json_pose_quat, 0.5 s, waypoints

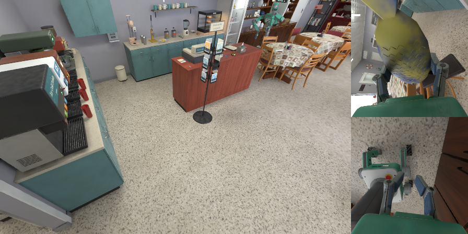R 220 -196 621, 0 0 -100, -26 -96 0, 28. L 469 169 984, 97 0 -22, -18 -62 -76, 83. Base. Camera 5195 2975 2044, -37 -63 -68, -86 52 -1
{"right": {"position": [0.220, -0.196, 0.621], "rotation": [0.001, 0.991, -0.133, 0.002], "gripper": 0.028}, "left": {"position": [0.469, 0.169, 0.984], "rotation": [0.269, -0.704, 0.341, -0.562], "gripper": 0.083}, "base": [0.000, 0.000, 0.000]}

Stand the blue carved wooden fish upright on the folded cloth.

{"right": {"position": [0.221, -0.196, 0.621], "rotation": [0.002, 0.991, -0.133, 0.000]}, "left": {"position": [0.471, 0.169, 0.983], "rotation": [0.269, -0.704, 0.341, -0.561], "gripper": 0.073}, "base": [0.077, -0.003, 0.004]}
